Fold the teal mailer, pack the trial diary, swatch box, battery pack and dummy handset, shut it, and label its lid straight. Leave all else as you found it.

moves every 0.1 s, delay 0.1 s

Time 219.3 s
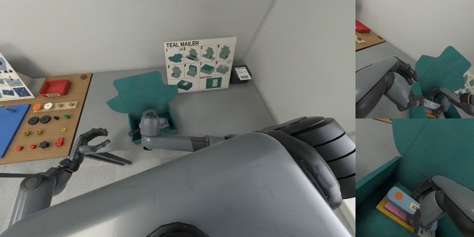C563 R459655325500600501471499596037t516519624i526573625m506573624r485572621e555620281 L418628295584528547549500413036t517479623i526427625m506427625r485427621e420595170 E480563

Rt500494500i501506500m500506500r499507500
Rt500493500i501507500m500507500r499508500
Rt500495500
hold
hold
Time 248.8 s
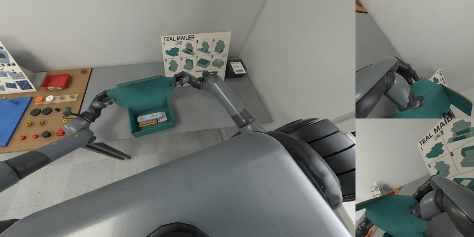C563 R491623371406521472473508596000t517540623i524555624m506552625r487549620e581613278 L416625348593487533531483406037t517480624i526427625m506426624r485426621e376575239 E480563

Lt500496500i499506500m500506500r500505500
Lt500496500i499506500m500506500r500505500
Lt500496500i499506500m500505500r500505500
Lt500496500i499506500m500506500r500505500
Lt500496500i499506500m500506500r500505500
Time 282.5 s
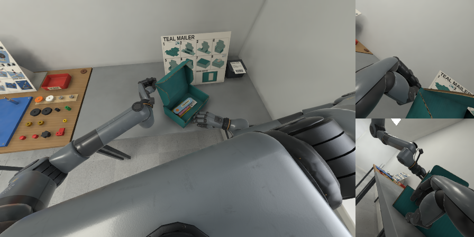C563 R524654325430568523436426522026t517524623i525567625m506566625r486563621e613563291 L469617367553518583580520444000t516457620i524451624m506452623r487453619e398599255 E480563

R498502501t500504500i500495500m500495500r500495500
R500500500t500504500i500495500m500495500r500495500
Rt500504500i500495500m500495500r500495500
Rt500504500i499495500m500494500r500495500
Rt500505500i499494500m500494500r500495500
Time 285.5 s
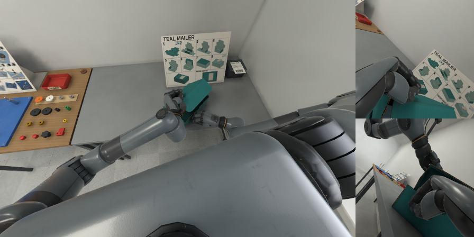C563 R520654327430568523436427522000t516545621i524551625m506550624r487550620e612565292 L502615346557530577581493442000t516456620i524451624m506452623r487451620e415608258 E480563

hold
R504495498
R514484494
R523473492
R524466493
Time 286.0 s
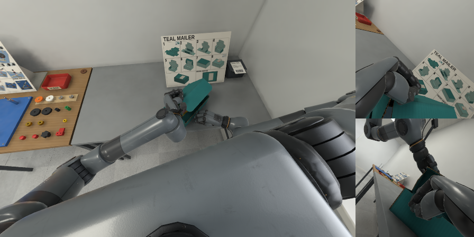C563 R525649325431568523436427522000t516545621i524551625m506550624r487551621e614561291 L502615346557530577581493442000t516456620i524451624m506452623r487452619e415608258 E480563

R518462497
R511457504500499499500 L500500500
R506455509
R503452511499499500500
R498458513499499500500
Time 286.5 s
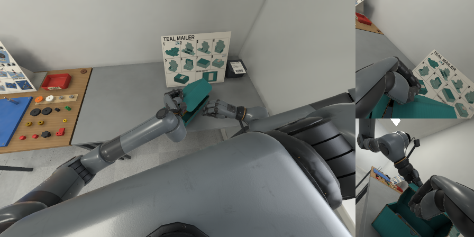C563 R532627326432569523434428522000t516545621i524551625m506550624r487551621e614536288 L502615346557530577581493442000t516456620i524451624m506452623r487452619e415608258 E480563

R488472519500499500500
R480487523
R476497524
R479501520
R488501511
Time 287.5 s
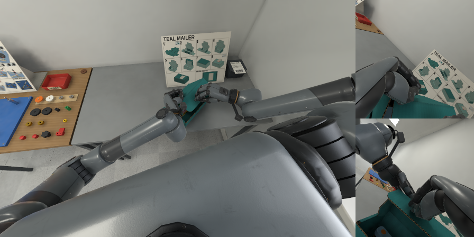C563 R522617339431569522434428521000t516545621i524551625m506550624r487551621e613533289 L502615346557530577581493442000t516456620i524451624m506452623r487452619e415608258 E480563

R496513502501502502500 L500500500
R497517502501503503500 L500500501
R498517501501504504500
R497517501502505504500 L501501500
R497516502502505504500 L502503499e500498503
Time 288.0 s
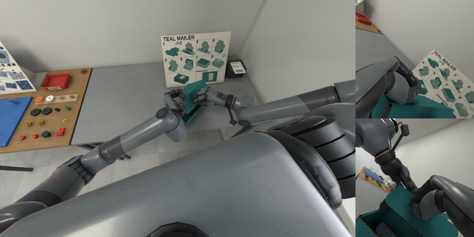C563 R520623340429565527439424523000t516545621i524551625m506550624r487551621e614541291 L502615346557530577581493442000t516456620i524451624m506452623r487453619e415608259 E480563

R498515501501504503500 L503505498499500501500e501499503
R498515501501503503500e500517504 L504505497
R498514501501503503500e498518504 L505506496499500501500
R498512500501503503500e499515502 L505506497499501501500
R499508499r500502501 L503504498
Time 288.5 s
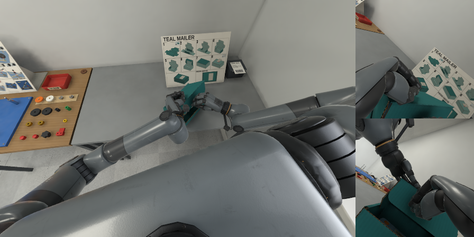C563 R520631340427560534446420525000t516545621i524551625m506550624r487549620e614551292 L505618345556532576581494442000t516456620i524451624m506452623r487452619e416609259 E480563

hold
R498500501500500500500 L500500500
hold
hold
R500503500 L503504498499500501500
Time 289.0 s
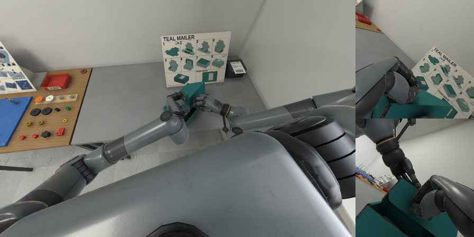C563 R520632340427559535447419525000t516545621i524551625m506549624r487549620e614553292 L505618344557532576581494442000t516456620i524451624m506452623r487452619e416609259 E480563

R501507500 L505508496
R501508499 L506511495499500501500
R500507499 L506511495499500501500
R500506499 L505511495498500501500
R500505499 L505511496498500501500
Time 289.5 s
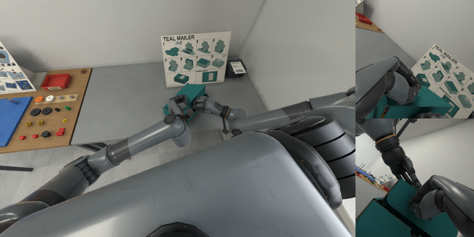C563 R520636339427559535447419526000t516545621i524551625m506549624r487549620e613556292 L508622342556534575581495442000t516456620i524451624m506452623r487451620e418610259 E480563

R500504499 L504511496498500502500
R500504499 L504510496
R500502500 L503508497
hold
hold
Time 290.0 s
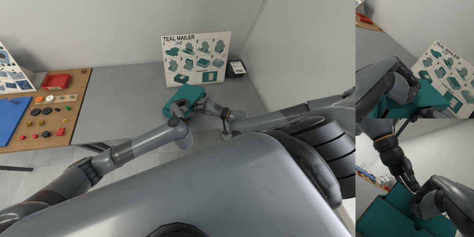C563 R521638339427559535447419526000t516545622i524551625m506549624r487550620e613558292 L509626341555537575581496442000t516456620i524451624m506452623r487450620e420611258 E480563

L501501500
R499498500 L501502500
R504498497 L502506499
R509497494 L502510498
R512497492 L502512498
R513497492 L502512498
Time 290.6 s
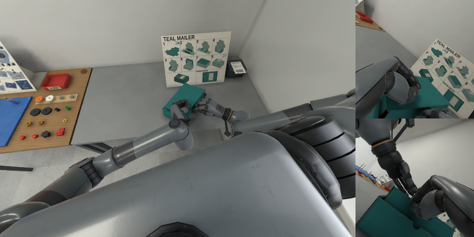C563 R524638337427559535447419525000t516545621i524551625m506549624r487551621e614556291 L510629340556537574581495442000t516456620i524451624m506452623r487452619e421611257 E480563

R514497493 L502512498
R513497494 L501512499
R512497495 L501511499e502499501
R510497496 L501510499
R507498498 L500509500
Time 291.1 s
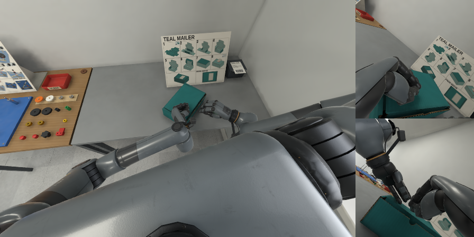C563 R531636333427559535447419525000t516545621i524551625m506549624r487551621e615551290 L511636340555537575581495442000t516456620i524451624m506452623r487452619e422613256 E480563

R505499498 L500508500
L500505500
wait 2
Rt504523488i499484492
Rt503517492i499491496m500495497r500500499
Rt501495502i501509503m500507502r501492492
Rt501471506i503532504m500535505r501483473
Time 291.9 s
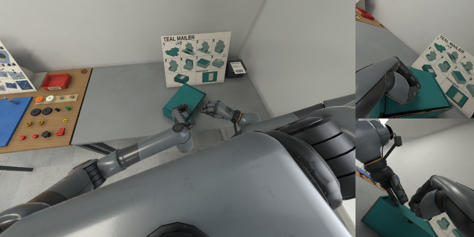C563 R533636333427559535447419525000t516545622i524552625m506550624r487551621e615550289 L511638340556537575581495442000t516456620i524451624m506452623r487453619e423613256 E480563

Rt497450502i504545500m500548503r500488456
Rt501454498i504537497m500545498r499498460
Rt501471496r499504478
Rt502485496i501512497m500512497
Rm500504499r500502497
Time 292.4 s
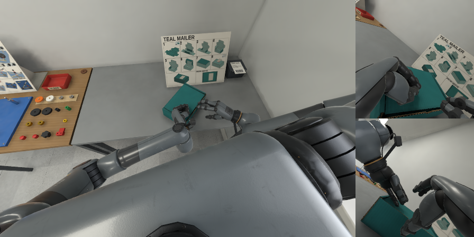C563 R533636333427559535447419525090t517495624i528599626m506603626r487538571e615550289 L511638340556537575581495442000t516456620i524451624m506452623r487453619e423613256 E480563

Rt500496499r500502497
R506500505500502500500t500509502i499492501m500496500 L500499499
R522500518500509500500t500516502i499486501m500490500 L499491498
R535500529500514500500t500516501i499486501m500489500 L496483498500499500500
R539499533500516500500t500510500i499489500m500489500 L489482499499498500500
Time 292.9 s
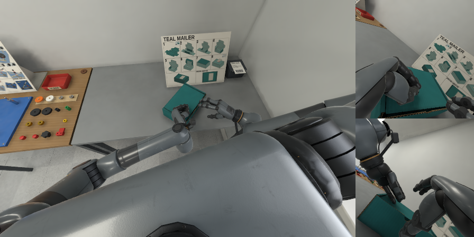C563 R537636336429559539449419528086t517496624i528597625m506602625r487540567e615549289 L511637339556537574581495442000t516456620i524451624m506452623r487453619e422613256 E480563

R539499534500516500500t500510500i499488500m500488500 L482485501498497500500
R539500534501516500500t500513500i499489500m500488500 L477488502498496499500
R539500534501517500500t500512500i499489500m500488500 L474490503498495499500e485495497
R539500534501517500500i500495500m500488500 L474491503497495499500e485495498
R539500533500517500500t500502500i500496500m500495500 L474490503498495499500e486496497
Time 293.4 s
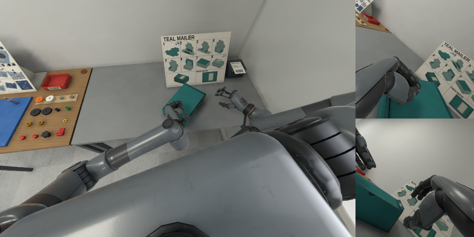C563 R559636355443558558459419542048t517516624i526578625m506583625r487540567e615547289 L501629340551539576585493447000t516456620i524451624m506452623r487453619e416611254 E480563

R539499533500516500500t500502500m500495500 L474491503498495499500e487496495
R539499534501516499500t500505499i500495499m500497499r500500499 L478492502498496499500
R538499535501517499500t499500500i500499500m500498500r500499500 L488496501
R539500535500517500500t499500500m500499500r500500501
R539500534500517500500r500500501
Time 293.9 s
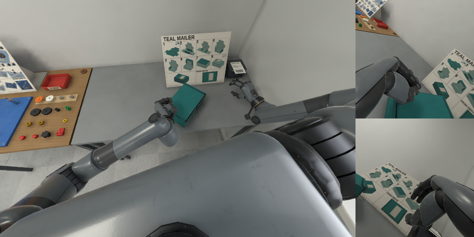C563 R581635373462558573473418551036t517521624i526572624m506574624r487540566e615549290 L489625341546542578588489453000t516456620i524451624m506452623r487453619e410609252 E480563

R539500534500517500500e497507507
R538499535500517500500e496509509
R534502534500515499500e495512510
R528510532500513499500e494520509
R519517530500510500500
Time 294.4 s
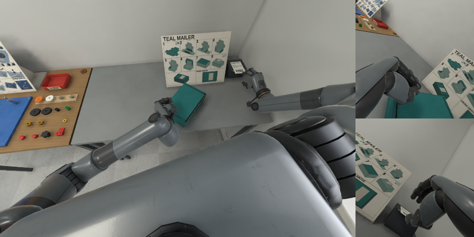C563 R602635392484557580490418556037t516520624i526574625m506574625r487540567e613553293 L489625341546541578588489454000t516456620i524451624m506452623r487453619e410609252 E480563

R508524525
R501523520
R498516515
R498508512
R498503510
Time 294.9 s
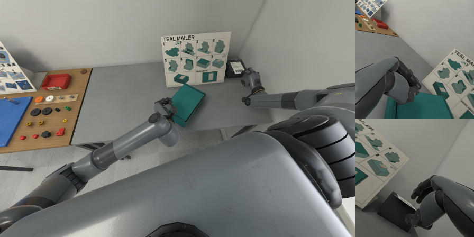C563 R607645404491557581495418557037t516520624i526574625m506574625r487540567e608569298 L489625341546542578588489454000t516456620i524451624m506452623r487453619e409609252 E480563

R499501509
R498500509
R499500508
hold
hold
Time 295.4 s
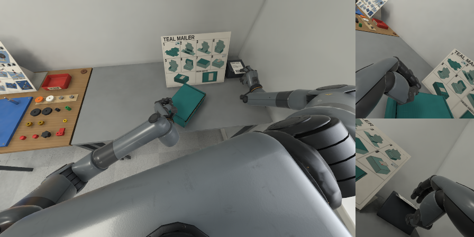C563 R606646410491557581495418557037t516520624i526574625m506574625r487540567e606572300 L489625341546541578588489454000t516456620i524451624m506452623r487453619e410609252 E480563

hold
hold
R499499504
R499499508
R499499510
R499499510
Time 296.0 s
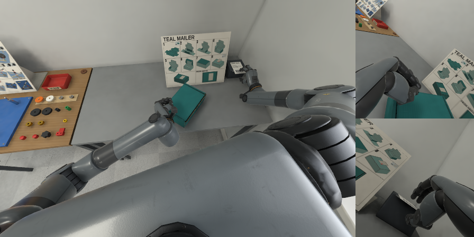C563 R606646412491557581495418557037t516520624i526574625m506574625r487540567e605573301 L489625341546541578588489454000t516456620i524451624m506452623r487453619e410609252 E480563

R498499510
R499499509
R499499506
hold
hold
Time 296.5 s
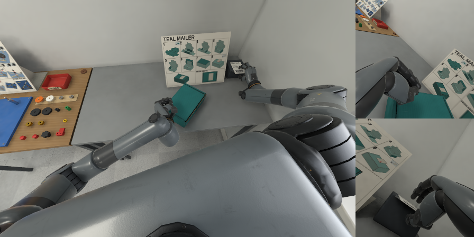C563 R606646416491557581494418557037t516520624i526574625m506574625r487540567e602575303 L489625341546541578588489454000t516456620i524451624m506452623r487453619e410609252 E480563

hold
Rt500506500i499494500m500495500
hold
Rt500505500i499494500m500495500
Rt500505500i499494500m500495500
Rt500504500i499494500m500495500
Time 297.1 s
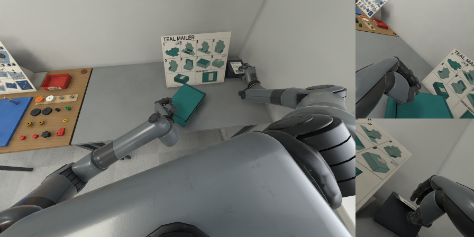C563 R606646416491557581495418557025t516526624i525567625m506569625r487540567e602575303 L489625341546541578588489454000t516456620i524451624m506452623r487453619e410609252 E480563

Rt500504500i499494500m500495500
Rt500505500i499494500m500495500
Rt500505500i499493500m500495500
Rt500505500i499493500m500495500
Rt500505500i499493499m500495500
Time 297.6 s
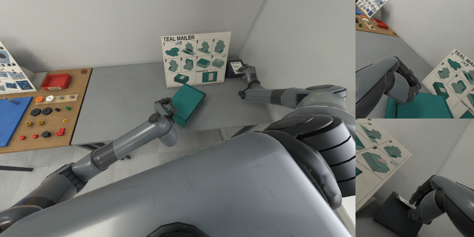C563 R606646416491557581495418557009t517533624i524557625m506561625r487540567e602575303 L489625341546541578588489454000t516456620i524451624m506452623r487453619e410609252 E480563

Rt500505500m500495500
Rt500506499i500498499m500494499
Rt500502499m500494499
Rt501505498i500495498m500499499r500500499
Rt501509497i499493498m500498498r500500497
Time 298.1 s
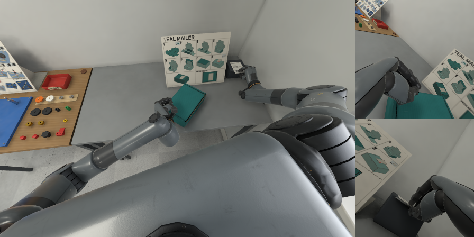C563 R606645416491557582495418557002t516535624i524554625m506554625r487540567e602575303 L489625341546541578588489454000t516456620i524451624m506452623r487453619e410609252 E480563

Rt502513496i499492498m500497498
Rt501511497m500496498r500500497
R500499500i499492497r500500497
R500495500t501508497r500500497
R500492500r500500497
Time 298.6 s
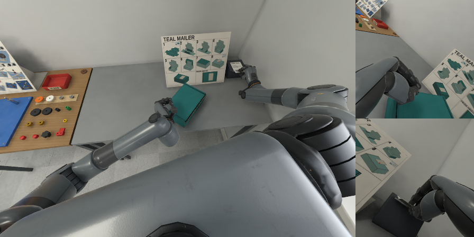C563 R606645416491557582495418557000t516539623i524554625m506554624r487540562e603575303 L489625341546541578588489454000t516456620i524451624m506452623r487453619e410609252 E480563

R500489499r500500497
R500484498
R500479497r500501497
R500476498
R500476499
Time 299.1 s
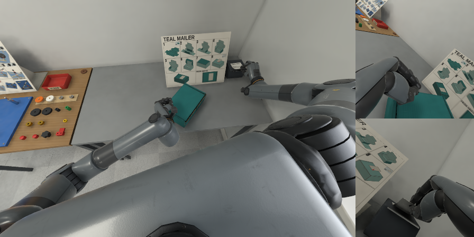C563 R606637416492557582495418557000t516540622i524552625m506553624r487541558e606568302 L489625341546541578588489454000t516456620i524451624m506452623r487453619e410609252 E480563

R500475499r500501499
R500475499e506477497
R500474499e505477497
R500475499e504477496
R500481499
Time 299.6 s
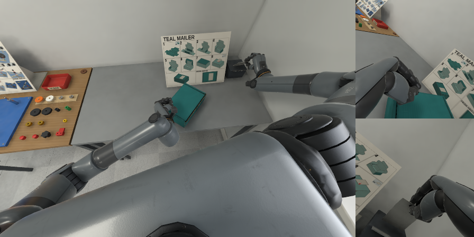C563 R606623415492557581495418557000t516540622i524552625m506553624r487542557e610555299 L489625341546541578588489454000t516456620i524451624m506452623r487453619e410609252 E480563

R500491500
hold
hold
hold
R503498483500497500500
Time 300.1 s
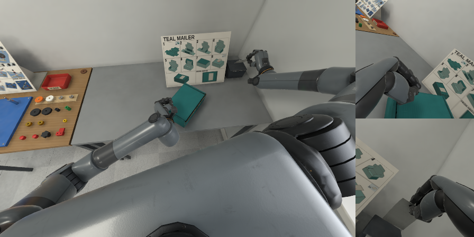C563 R606619415491557581495418557000t516540622i524552625m506553624r487542557e611551298 L489625341546541578588489454000t516456620i524451624m506452623r487453619e410609252 E480563

R506497465500494500500
R506495457500492500500 L500499499
R503496457500491500500
R494497460500490500500
R484498463500489500500
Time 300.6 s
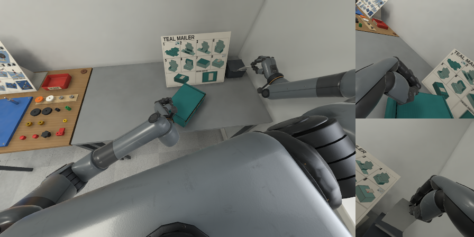C563 R607618397482558580487418556000t516540622i524552625m506553624r487542557e613542292 L489625341546541578588489453000t516456620i524451624m506452623r487453619e409609253 E480563

R472499469500489501500
R463499475500489501500
R458499480500489500500
R456500484500489500500
R454500486500489501500
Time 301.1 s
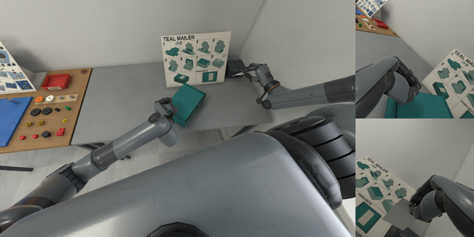C563 R589617382467558575476418553000t516540622i524552625m506553624r487542557e614535289 L489625341546541578588489454000t516456620i524451624m506452623r487453619e410609253 E480563

R455500486500490501500
R455500486500490500500t501506499i499493497r500501500
R455499486500490500500
R456499486500490500500
R456500486500490500500
